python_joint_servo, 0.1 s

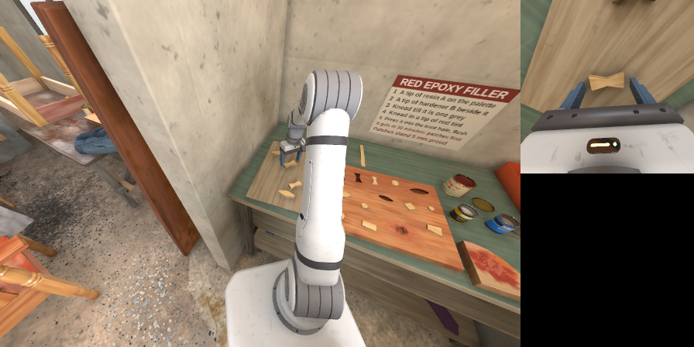R joints 15 33 98 0 49 -27, 594 -143 38, 0 1 -100, -20 98 1, 82. Torso joints 415. Base. Camera 2 134 627, 67 -14 -73, -21 -98 0
arm.servo_j([0.264, 0.583, 1.713, 0.006, 0.851, -0.472])
arm.gripper.move(0.082)
torso.move(0.415)
base.move(0.000, 0.000, 0.000)

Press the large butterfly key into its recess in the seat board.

arm.servo_j([0.264, 0.593, 1.717, 0.006, 0.838, -0.472])
arm.gripper.move(0.055)
